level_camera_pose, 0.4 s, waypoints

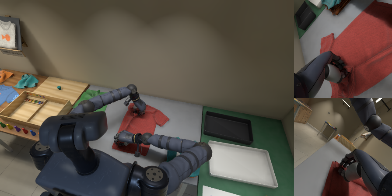R -198 990 547, -48 87 13, -83 -50 24, 10, tips 16 37 123, 21 61 125, 4 62 125, -13 62 123, -29 63 110. L -91 987 792, -32 94 13, -87 -34 35, 11, tips 16 -37 123, 21 -62 125, 4 -63 125, -13 -62 122, -28 -65 110. Base. Camera 1020, -1 72 69, 100 2 0
R450748387452587513417450524010t500500500i500500500m500500500r500500500l500500500 L477747448468594513413466535011t500500500i500500500m500500500r500500500l500500500 B500500500

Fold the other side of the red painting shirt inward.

R450748387452587513417450524032t499486502i501509501m500509501r500508499l501510499 L477747448468594513413466535031t499513501i500492500m500493500r500492500l500492499
